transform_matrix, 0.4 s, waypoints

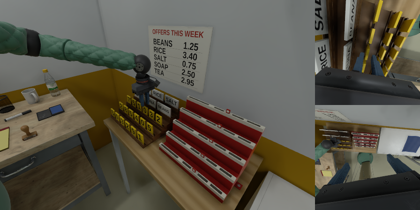R 654 -229 678, 0 0 -100, 0 -100 0, 110. L 718 147 84, 0 0 -100, -95 30 0, 22. Camera 199 -256 474, 72 45 -53, 51 -86 -3
right matrix: 1.000 0.000 -0.002 0.654 0.000 -1.000 -0.001 -0.229 -0.002 0.001 -1.000 0.678; gripper: 0.110
left matrix: -0.301 -0.954 -0.001 0.718 -0.954 0.301 0.001 0.147 -0.001 0.001 -1.000 0.084; gripper: 0.022

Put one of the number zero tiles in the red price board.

right matrix: 1.000 0.000 -0.003 0.654 0.000 -1.000 -0.002 -0.229 -0.003 0.002 -1.000 0.678
left matrix: -0.301 -0.954 -0.001 0.717 -0.954 0.301 0.001 0.147 -0.001 0.001 -1.000 0.047
